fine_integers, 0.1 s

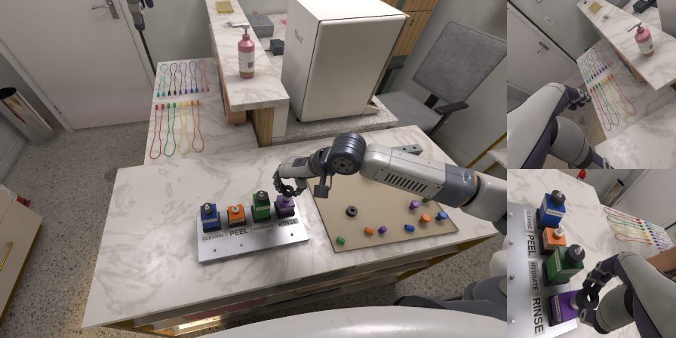R 463 -190 141, 1 -1 -100, 64 77 0, 26, tips 15 25 124, 24 66 125, 6 66 126, -10 42 56, -22 42 51. L 620 81 560, 0 0 -100, -100 0 0, 96, tips 15 12 123, 21 -106 124, 4 -106 125, -13 -107 122, -28 -104 102. Base. Camera 125 -15 687, 62 -13 -77, -20 -98 0
46296,-18985,14116,10658,29468,-42,2561,1477,2538,12449,2434,6581,12507,581,6618,12567,-975,4229,5601,-2201,4208,5063,61971,8076,55968,22217,-22208,4,9600,1510,1198,12309,2107,-10565,12424,400,-10619,12530,-1251,-10689,12154,-2812,-10438,10221,0,0,0

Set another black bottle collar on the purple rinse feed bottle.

46395,-19004,13016,10662,29463,-30,1106,1589,4327,11946,2289,5724,12253,561,5662,12244,-993,4170,5660,-2168,4211,5050,61971,8054,55975,22225,-22206,4,9600,1510,1198,12309,2107,-10565,12424,400,-10619,12530,-1251,-10689,12154,-2812,-10438,10221,0,-13,1
